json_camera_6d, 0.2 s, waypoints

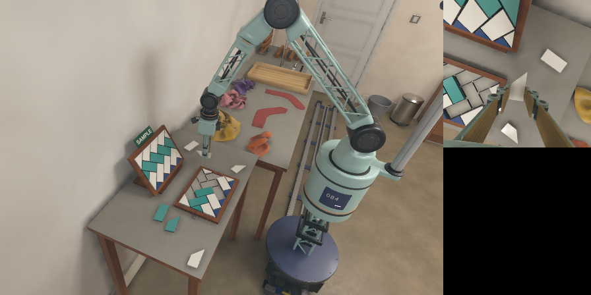R -82 26 1502, -10 75 65, 17 -63 76, 41. Base. Camera 1084, 10 -76 -65
{"arm": {"position": [-0.082, 0.026, 1.502], "rotation": [-0.981, -0.182, 0.066, 0.168, -0.633, 0.755], "gripper": 0.041}, "base": [0.000, 0.000, 0.000]}

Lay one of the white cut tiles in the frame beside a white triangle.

{"arm": {"position": [-0.087, 0.051, 1.474], "rotation": [-0.882, -0.365, 0.299, 0.462, -0.540, 0.704], "gripper": 0.035}, "base": [0.000, 0.000, 0.000]}
